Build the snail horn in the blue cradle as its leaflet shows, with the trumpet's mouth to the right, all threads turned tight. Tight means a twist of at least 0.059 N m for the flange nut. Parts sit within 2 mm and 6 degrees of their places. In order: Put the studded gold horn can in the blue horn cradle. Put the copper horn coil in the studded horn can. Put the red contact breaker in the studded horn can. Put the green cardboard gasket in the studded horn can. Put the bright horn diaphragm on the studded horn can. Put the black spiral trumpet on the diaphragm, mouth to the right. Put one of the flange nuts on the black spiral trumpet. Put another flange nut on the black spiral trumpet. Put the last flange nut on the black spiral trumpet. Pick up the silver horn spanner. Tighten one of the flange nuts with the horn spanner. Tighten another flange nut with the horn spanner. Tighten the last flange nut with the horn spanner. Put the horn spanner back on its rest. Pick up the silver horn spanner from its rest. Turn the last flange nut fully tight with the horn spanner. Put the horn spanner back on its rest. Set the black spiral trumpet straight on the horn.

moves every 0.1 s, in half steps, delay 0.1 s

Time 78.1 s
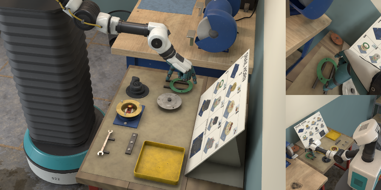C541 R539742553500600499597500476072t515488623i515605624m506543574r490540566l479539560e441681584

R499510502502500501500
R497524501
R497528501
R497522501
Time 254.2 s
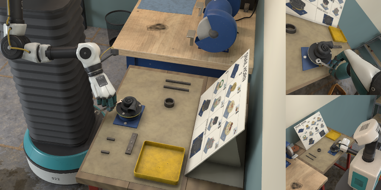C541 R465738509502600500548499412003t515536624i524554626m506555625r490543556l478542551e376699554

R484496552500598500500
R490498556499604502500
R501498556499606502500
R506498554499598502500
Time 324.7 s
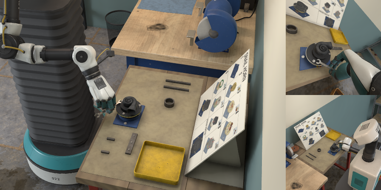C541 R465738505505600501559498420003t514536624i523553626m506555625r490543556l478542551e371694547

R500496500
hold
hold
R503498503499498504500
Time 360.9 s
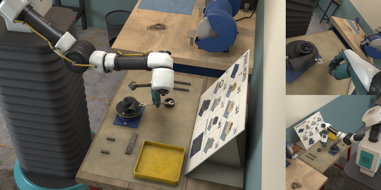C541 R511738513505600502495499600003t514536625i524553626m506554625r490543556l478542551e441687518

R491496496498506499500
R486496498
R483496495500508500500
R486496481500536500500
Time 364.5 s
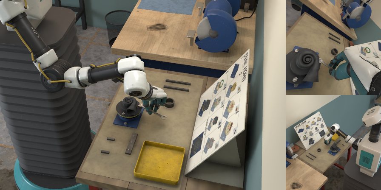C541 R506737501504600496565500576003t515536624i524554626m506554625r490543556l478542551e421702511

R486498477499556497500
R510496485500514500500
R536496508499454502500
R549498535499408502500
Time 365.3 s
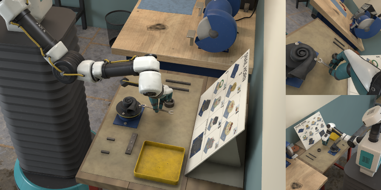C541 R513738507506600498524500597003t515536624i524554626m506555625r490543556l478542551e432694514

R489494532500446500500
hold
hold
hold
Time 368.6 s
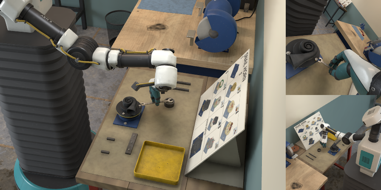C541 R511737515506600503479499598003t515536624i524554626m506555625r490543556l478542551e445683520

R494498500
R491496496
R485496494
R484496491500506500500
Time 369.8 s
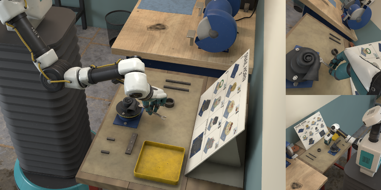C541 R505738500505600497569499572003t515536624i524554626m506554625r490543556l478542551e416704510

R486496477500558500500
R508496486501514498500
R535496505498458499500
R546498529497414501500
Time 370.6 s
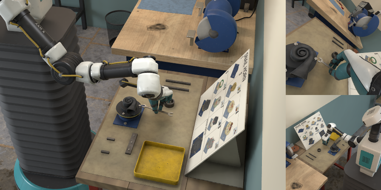C541 R512738506506600499529499596003t515536624i524554626m506554625r490543556l478542551e431695513

R492492540500432500500
hold
R496496505500490500500
hold
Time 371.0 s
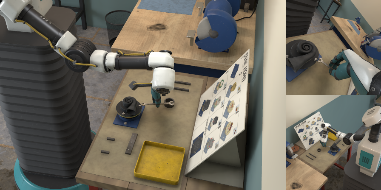C541 R512737513506600502491499600003t515536624i524554626m506554625r490543556l478542551e443685518

hold
R497496501
R496496500499502497500t500510497i499494498m499496498
R492496499
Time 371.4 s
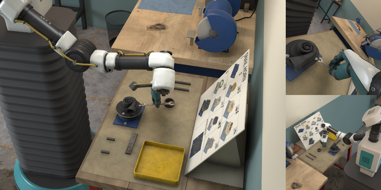C541 R512737512506600502491499600003t515536624i524554626m506554625r490543556l478542551e443684518

R488498497
R486498498
R483498495500506500500
R489496480500536500500
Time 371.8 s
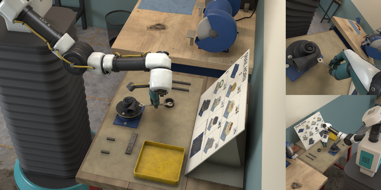C541 R510738512507600502492499600003t515536624i525554626m505555625r490543556l478542551e441687517

R491498464500570500500
R489496457501594498500
R481496456501600498500
R473496461501600498500
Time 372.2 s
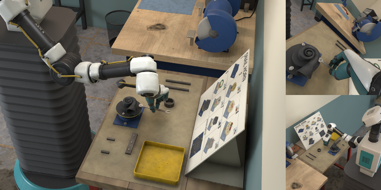C541 R508738504507600498543499590003t515536624i525554626m505555625r490543556l478542551e425699511

R472496467500592500500
R488496476501560498500
R512496487500516500500
R531496508500460500500
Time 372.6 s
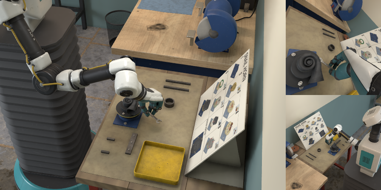C541 R505737498506600496576499565003t515536624i525554626m505554625r490543556l478542551e414704510

R542498534500418500500t501510497i498493497m500497499
R538496554498394499500
R527496567498386499500
R508494566500392500500
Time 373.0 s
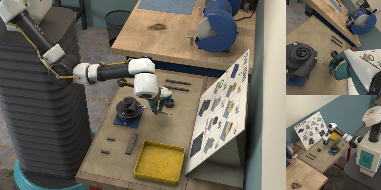C541 R512738506507600499526499597003t514536624i524553625m506555626r490543556l478542551e434692514

R494492558500404500500
R485492542500430500500
R489494522500464500500
Rt503510497i498495498m500495498
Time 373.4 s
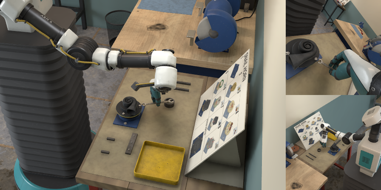C541 R512737514506600503479499598003t514536624i524553625m506555626r490543556l478542551e445683519

hold
hold
R499500502500512494500
R499500502502522490500
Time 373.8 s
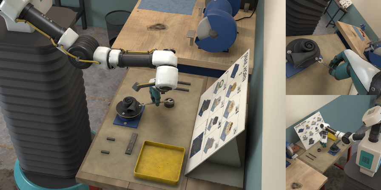C541 R512737515507600503479498598003t515536624i524554625m506555625r490543556l478542551e445683520

R496500500502520490500
hold
hold
hold
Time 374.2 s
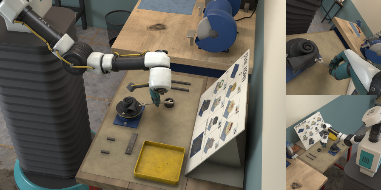C541 R511738514512599503487498599003t515536624i524554625m506555625r490543556l478542551e440688519

R499496504500492500500
R494496504499486502500
R491496501
R488498497
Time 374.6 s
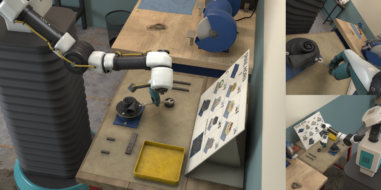C541 R511738514511599504482498598003t515536624i524554625m506555625r490543556l478542551e441687519

R487498495
R485496494500504500500
R490498481500534500500
R497496469500568500500
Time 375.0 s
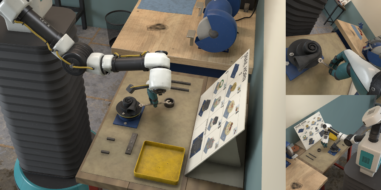C541 R509738513511599503483498599003t515536624i524554625m506555625r490543556l478542551e440688518

R495498459500590500500
R489496457500596500500t501510497
R482496458501596498500
R476496462501598498500
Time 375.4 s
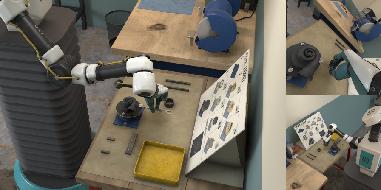C541 R508738504510599496545499589003t515536624i524554625m506555625r490543556l478542551e423701512

R471496469501596498500
R470498473500590500500
R486496477498558499500
R510496487498514499500
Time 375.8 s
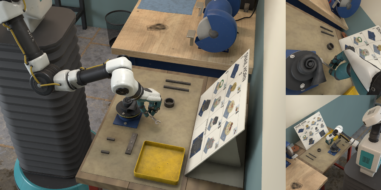C541 R503738498507599492584499555003t515536624i524554625m506555625r490543556l478542551e410707513

R536496508498454499500
R549498533499408502500
R547496555500380500500
R532494569500374500500
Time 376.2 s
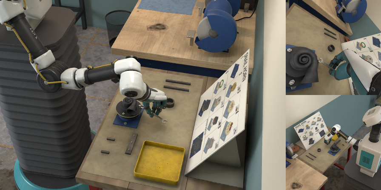C541 R510738500509599494562499579003t515536624i524554625m506555625r490543556l478542551e418703512

R510494567501388498500
R495492554501410498500
R492494531500448500500
R495494513500478500500
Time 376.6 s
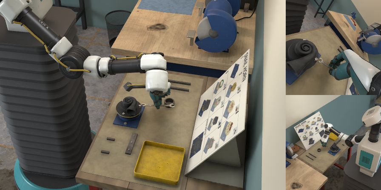C541 R512738512512599502498498600003t515536624i524554625m506555625r490543556l478542551e437691516

hold
hold
hold
R493498501
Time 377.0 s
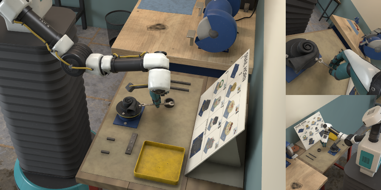C541 R512738512511599503493498600003t515536624i524554625m506555625r490543556l478542551e439689517

R487498499498498499500t501510497m500495497
R482498497
R483496493500504500500
R489498480500538500500
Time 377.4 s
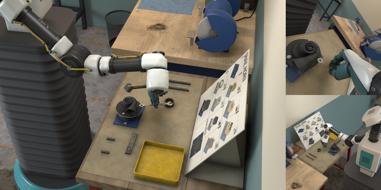C541 R510738512512599502492499600003t515536624i524554625m506554625r490543556l478542551e438690517

R493498465500574500500
R489498457500596500500
R481496456501602498500
R473496459501604498500
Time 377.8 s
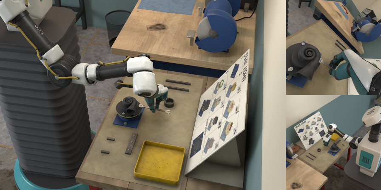C541 R508738505511599497537499593003t515536624i524554625m506554625r490543556l478542551e427698513

R470496466501598498500
R488496476500564500500
R512496487500518500500
R536496512498454499500
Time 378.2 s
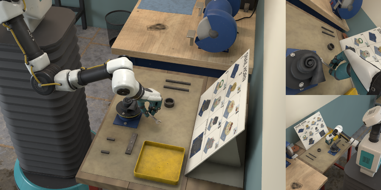C541 R505738498508599492578499562003t515536624i524554625m506554625r490543556l478542551e412706512

R544496540498406499500
R537496563500380500500
R523494572500374500500
R504494566500390500500
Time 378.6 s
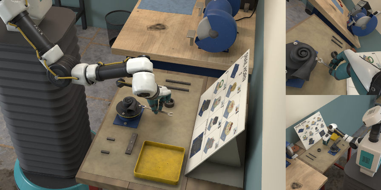C541 R512738506511599497532499595003t515536624i524554625m506554625r490543556l478542551e427698513

R492492553501410498500
R488494530500446500500
hold
R497496503i499495499
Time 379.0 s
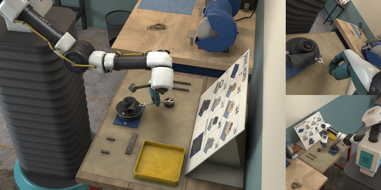C541 R511738515511599504481498598003t515536624i524554625m506554625r490543556l478542551e441687519

hold
hold
R499496504499498504500
R497496503498498506500
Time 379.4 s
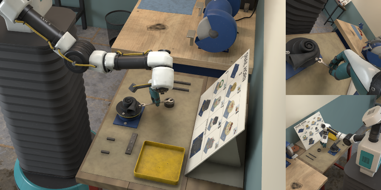C541 R511738514511599504481498598003t515536624i524554626m506554625r490543556l478542551e442686519

R494496500496498505500
R488500497
R484498496
R481498493500506500500
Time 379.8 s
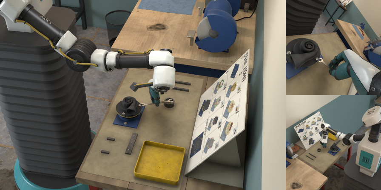C541 R510738514508600502480500598003t514536624i524554626m506554625r490543556l478542551e442686519

R487498480500534500500
R495498465500566500500
R492498456502588501500
R488498454502596501500
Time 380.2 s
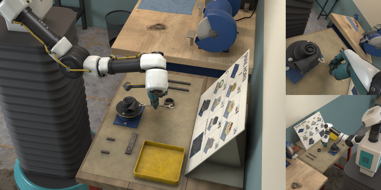C541 R510738510509600500506500600003t514536624i524555626m506554624r490543556l478542551e437691517

R480498458500598500500
R476496462500596500500t502510497i499493497m500497499
R470496468501596498500
R470496473501588498500
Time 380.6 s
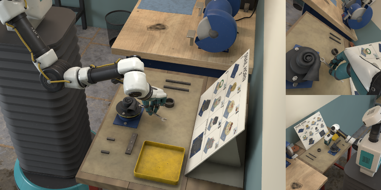C541 R506738501506600495563500578003t515536624i524555626m506554625r490543556l478542551e420702512

R485496479501558498500
R508494486500514500500
R534496507498454499500
R549496533498408499500
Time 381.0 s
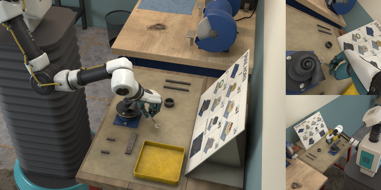C541 R505738497505600494583499556003t515536624i525554626m507554625r490543556l478542551e411707512

R546496557498382499500
R532494569500378500500
R510494567500390500500
R497492555501410498500
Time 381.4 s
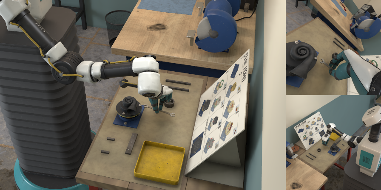C541 R513738507508600498524500597003t515536624i525554626m507554625r490543556l478542551e431695514

R489494532500444500500
R494494515500474500500
R497496503
hold
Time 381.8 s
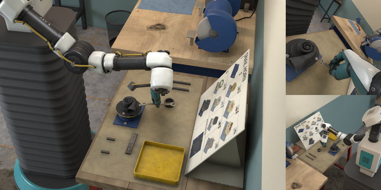C541 R512738513508600502490499600003t515536624i525554626m507554625r490543556l478542551e442686518

hold
R499478502
R499460504
R497446501
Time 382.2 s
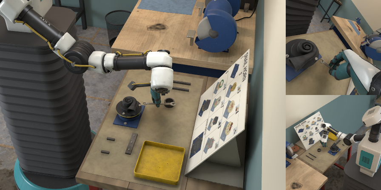C541 R512736513508600502491499600003t515536624i525554626m507554625r490543556l478542551e442686518

R494448500500504500500
R485456490500516500500t503511497i498495498m499496498
R472466478501532498500
R458480466499546497500
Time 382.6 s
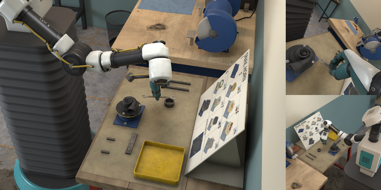C541 R511727511509600501497499600003t515536624i524554626m506554625r490543556l478542551e440688517

R452488459499556497500
R450494458499560497500
R450496458501560498500
R449496460501558498500i499492498
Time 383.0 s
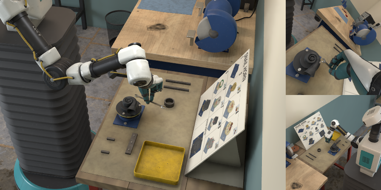C541 R502725503510599496532500595001t516538624i524555626m506553625r490543556l478542551e424698509

R450496458499560497500t500508498m500497499
R449496460497560497500
R450498458497560497500t502508498i497491497
R450500458498558499500
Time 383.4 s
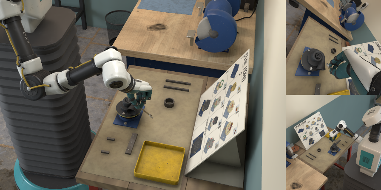C541 R493725495509599492566500575000t513540624i525553626m506550623r490543556l478542551e406703500

R452504459498558499500t504509497m500497499
R452512459498558499500
R454522460496560499500
R452534459496560499500
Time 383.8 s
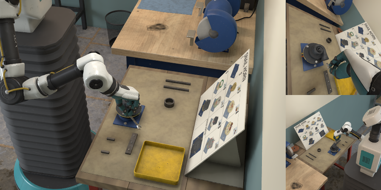C541 R482728485506599487591500541000t514539624i525553626m506549623r490543556l478542551e384703493

R452544459496560499500
R453548457496560499500i497490496
R453548457496560500500
R453550457496560500500
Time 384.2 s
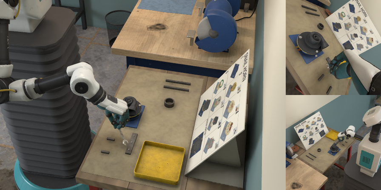C541 R475735478502599484600500507000t514539624i524553626m506549623r490543556l478542551e375704494

R456546460497556501500
R471532475497538501500
R487514488t505510497i498491497
hold
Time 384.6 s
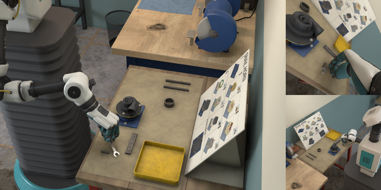C541 R467743471496598483597500476000t514539624i525553626m506548623r490543556l478542551e368706499

hold
hold
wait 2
R504498501
hold
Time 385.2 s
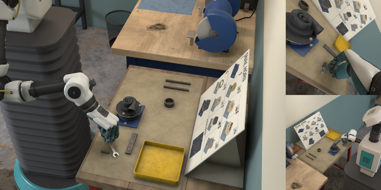C541 R467743471496598483597500476000t514539624i525553626m506548623r490543556l478542551e368706499

hold
hold
R503506499492494503500
R503516497487488506500
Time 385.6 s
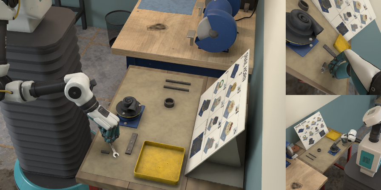C541 R467743471496598482597500476000t514539624i525553626m506548623r490543556l478542551e368706499

R504520500488488504500
R502516501495494502500t506510497i496490496
hold
R499504502t500509497i498496498
